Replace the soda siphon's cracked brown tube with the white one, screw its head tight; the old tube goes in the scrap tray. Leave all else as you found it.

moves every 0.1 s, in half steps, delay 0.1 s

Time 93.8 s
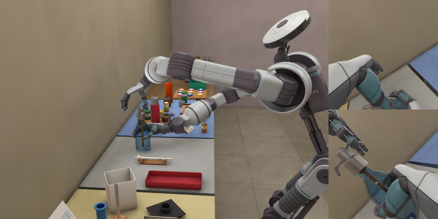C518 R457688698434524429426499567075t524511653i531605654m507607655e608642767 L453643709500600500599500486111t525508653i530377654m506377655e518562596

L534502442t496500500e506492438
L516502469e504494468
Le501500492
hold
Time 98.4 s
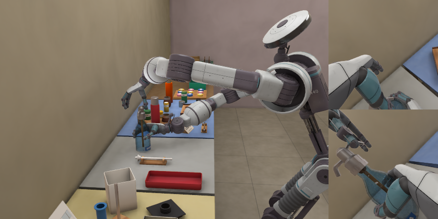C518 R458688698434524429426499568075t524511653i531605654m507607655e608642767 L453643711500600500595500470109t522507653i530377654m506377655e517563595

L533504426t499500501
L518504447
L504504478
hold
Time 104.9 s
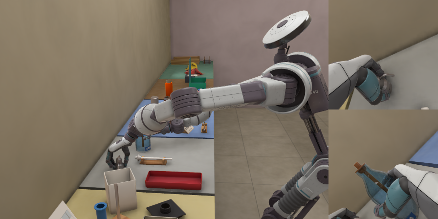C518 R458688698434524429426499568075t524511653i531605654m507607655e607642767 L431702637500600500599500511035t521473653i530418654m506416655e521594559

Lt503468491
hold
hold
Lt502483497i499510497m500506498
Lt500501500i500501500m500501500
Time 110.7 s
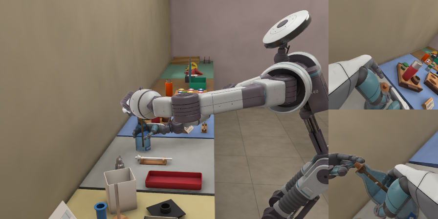C518 R458688698434524429426499568075t524511653i531605654m507607655e608642767 L457650696548566558582491443032t521478653i522406655m508446593e521599560

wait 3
L500504502t500496500i500504500
L502506504502500500500t500495500i500506500
L502506504t500495500
L500504502t500496500i501506500
L498504500500500498500t500496500i501506500
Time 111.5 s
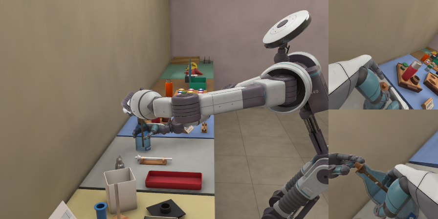C518 R458688698434524429426499568075t524511653i531605654m507607655e608642767 L458651697548566558582491443024t521473653i522412655m508446593e521599560

L498506500t500496500i501506500
L498508500t500496500i500506500
L498508502t500496500i500505500
Lt500496500i500505500
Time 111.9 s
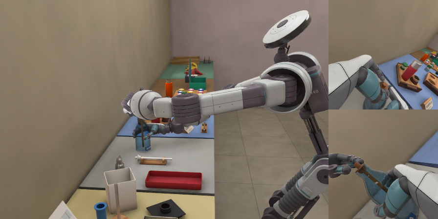C518 R458688698434524429426499568075t524511653i531605654m507607655e608642767 L458651697548565558582491443016t522468653i523419655m508446593e521600560

Lt500495500i501506500
Lt500495500i501506500
Lt500495500i500501500
Lt500495500
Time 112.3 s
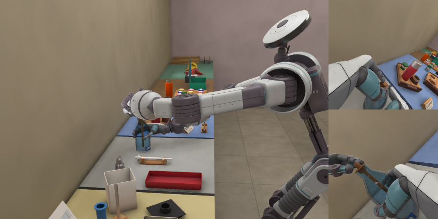C518 R458688698434524429426499568075t524511653i531605654m507607655e608642767 L458651697548565558582491443008t522463653i524423656m508446593e521600560

Lt500495500
Lt500495500
Lt499495500
Lt499495500
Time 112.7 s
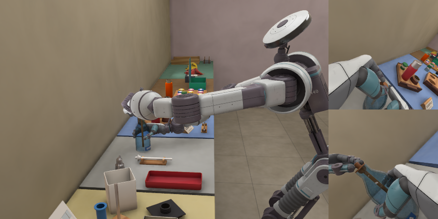C518 R458688698434524429426499568075t524511653i531605654m507607655e608642767 L458651697548565558582491443003t522457653i523422655m508446593e521600560

Lt500499500i501503500
Lt502487495i503516495m500500498
Lt503473489i505530488m500501496
Lt505463482i507537482
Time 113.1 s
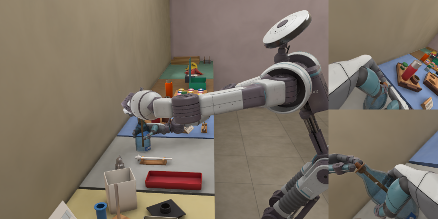C518 R458688698434524429426499568075t524511653i531605654m507607655e608642767 L458652697548565558582491443000t522454653i524427654m508446591e521600560

Lt504467485i506532485m500500496
Lt504473489i505526489m500500496
Lt502480493i503519493m500500496
Lt502485495i502515495m500500496
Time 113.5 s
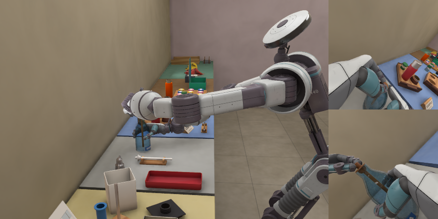C518 R458688698434524429426499568075t524511653i531605654m507607655e608642767 L458652697548565558582491443000t521453653i524427654m508446586e521600560

Lm500500496
Lm500500496
L496502502
Lm500500497
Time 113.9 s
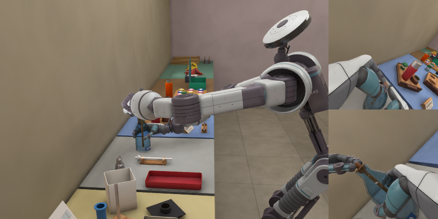C518 R458688698434524429426499568075t524511653i531605654m507607655e608642767 L458651697548565558582491443000t521454653i524427654m509446582e521600560

hold
Lm500499498
L496502500
hold
L496500500
L496496502
L496490502
L496488502t503480493i503519493m500499499
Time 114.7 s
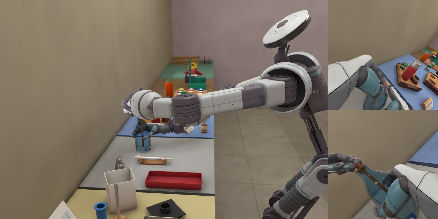C518 R457688698434524429426499568075t524511653i531605654m507607655e608642767 L458651697548566558582491443000t520454653i524427655m509445579e521599560

L496484500t504477491i504523491
L498486500t506475489i505525489
L500494500t503482493i503518493
L496494502t503480492i502520491
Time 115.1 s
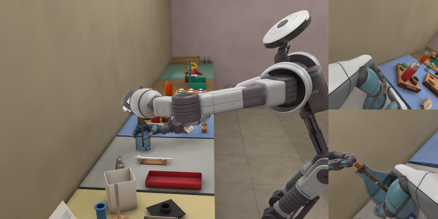C518 R458688698434524429426499568075t524511653i531605654m507607655e608642767 L458648697548565558582491443000t523447650i530434653m509444578e521598559

L496494502t499505503i494494503m500502515
L496496502t501502502i499498502
Lt501500502
Li501504501m500499503
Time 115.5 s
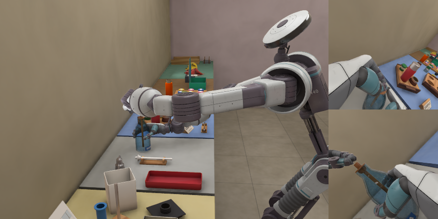C518 R458688698434524429426499568075t524511653i531605654m507607655e608642767 L458646697548565558582491443000t521450653i525431655m509446593e521598560

R498504500500500500500 Lt501492497i501509497m500499499
Lt503477490i504525490m500500497
Lt505463482i507537481m500501496
Lt506462481i508537480m500500496
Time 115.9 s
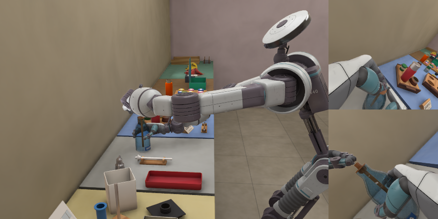C518 R457687698434524429426499568075t523511653i530605654m506607655e608642767 L457647697548565558582491443000t520447652i526435655m509446590e521598560

Lt506464481i507535480m500500496
Lt507465481m500500496
R500510500 Lt505475486i506526486m500501499
R502514500500500498500 Lt503502497i502499498m500500503
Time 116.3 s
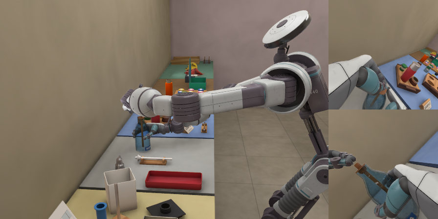C518 R457687698434524429426499568075t523511653i530605654m506607655e608642767 L457646697548565558582491443000t519447652i525435654m509446586e521598560

R502520500 Lt501529501i498473502m500500506
R504524498 Lt501536502i498467502m500499506
R502524498498500498500 L498504500t500529502i497472502
R502524498 L496508500t500513500i498489499
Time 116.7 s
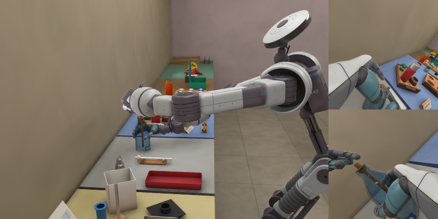C518 R457688698434524429426499568075t524511653i531605654m507607655e608642767 L458646697548565558582491443033t520478653i523405656m509446592e521598560

L494512498t501502500i499498499
L494514496i499501499
L494514496t500499500
L496512498t500499500
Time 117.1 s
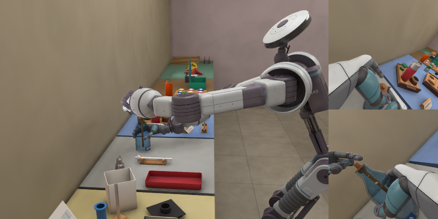C518 R457688698434524429426499568075t524511653i532605654m507607655e608642767 L458648696548565558582491443036t521480653i522404655m509446593e521599559

L496510500t500499500i500501500
L496506500
Lt500499500
Li499501500
L496502502498500500500
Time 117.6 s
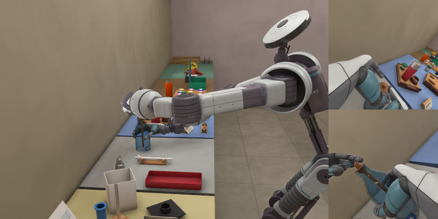C518 R457688698434524429426499568075t524511653i532605654m507607655e608642767 L458649696548565558582491443034t521479653i522405655m509446593e521599559

Li500501500
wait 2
L496504500
L498506502t500498501i500503500
L500512506t500496501i500506500
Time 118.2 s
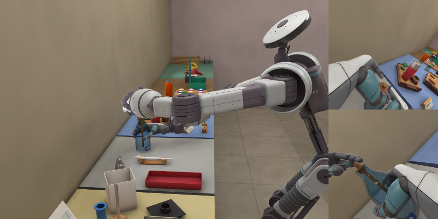C518 R457688698434524429426499568075t524511653i532605654m507607655e608642767 L458649696548566558582490443033t521479653i522406655m509446593e521599559

L501516510t500496500
L499514510502500500500t501495500i501506500
L498508506t501495500i501506500
L496506502t500496500i501506500
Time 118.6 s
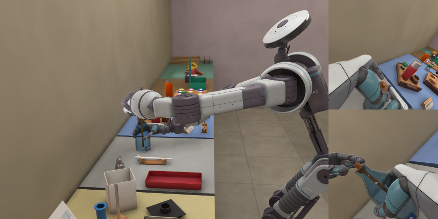C518 R457688698434524429426499568075t524511653i532605654m507607655e608642767 L458651697548566558582491443025t521474653i522412655m509446593e521600560

L496506502t500495500i501505500
L496510502t499495500i500505500
L496510502t500495500i500505500
Lt500495500i500505500
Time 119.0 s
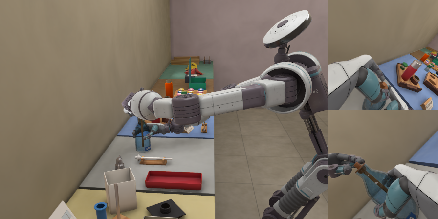C518 R457688698434524429426499568075t524511653i532605654m507607655e608642767 L458652698548566558582491443016t521468653i523419655m509446593e521601560

Lt500495500i501505500
Lt500495500i501505500
Lt500495500i500501500
Lt500495500
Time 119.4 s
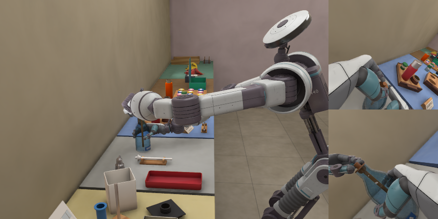C518 R457688698434524429426499568075t524511653i532605654m507607655e608642767 L458652697548566558582491443008t521463654i524423655m509446593e521601560

Lt500495500
Lt500495500
Lt500495500
Lt500497499i501504499
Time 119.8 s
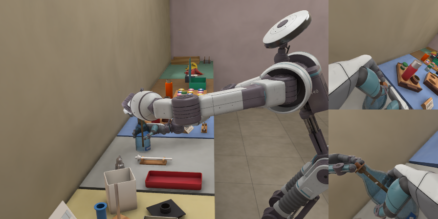C518 R457688698434524429426499568075t524511653i532605654m507607655e608642767 L458652697548566558582491443003t522457654i523423655m509446593e521601560

Lt501483494i503519494m500500498
Lt503470487i506532487m500501496
Lt505463482i508539481
Lm500500496
Lm500500496
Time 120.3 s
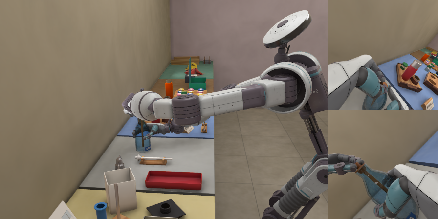C518 R457688698434524429426499568075t524511653i532605654m507607655e608642767 L458652698548566559582492443000t522455653i523424655m509446589e521601560

Lm500500496
Lm500500496
hold
L496502500m500500496
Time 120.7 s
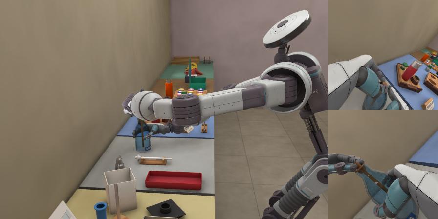C518 R457688698434524429427499568075t524511653i532605654m507607655e608642767 L458652698547566559582492443000t522455653i523424655m509446584e521601560

L496498500
L496494500m500500496
L496490502
L496486502t505464483m500499498
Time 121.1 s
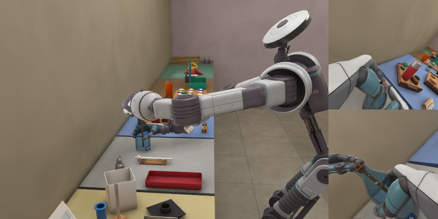C518 R457688698434524429427499568075t524511653i532605654m507607655e607642767 L458652697547566559582492443000t521455653i523423655m509446580e521601559

L496482502
L496480500
L496480500i507534483m500499500
R500502500500500500500 L498502500500500500500
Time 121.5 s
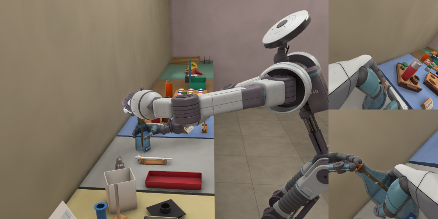C518 R457688698434524429427499568075t525511653i532605654m507607655e607642767 L458650698548566558582491443000t517453652i524427654m509445579e521600560

R500502500
hold
Rt502540494
hold
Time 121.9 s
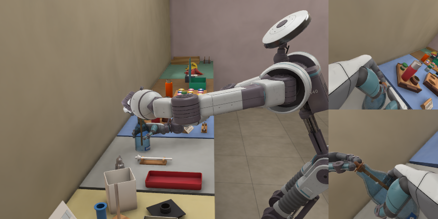C518 R457687698434524429427499568074t522511653i530605654m506607655e607642767 L458650698548566558582491443000t518453652i524427654m509444579e521600560

hold
R502510500 L498506498
R502514500500500498500 L496502498
R504520500 L496498500
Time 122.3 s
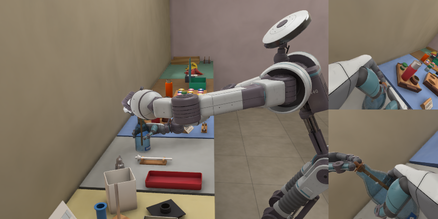C518 R457687698434524429426499568075t523511653i531605654m506607655e607642767 L458650698548566558582491443000t518453652i524427654m509444579e521600560

R504524500 L496492500
R504524500 L496486500
L496480500
hold
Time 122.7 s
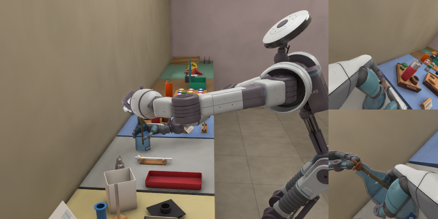C518 R458688698434524429426498568075t525511653i532605654m507607655e608642767 L458647697548566558582491443000t518453652i524427654m509444579e521599560

Lt508466484
L496506502
hold
hold
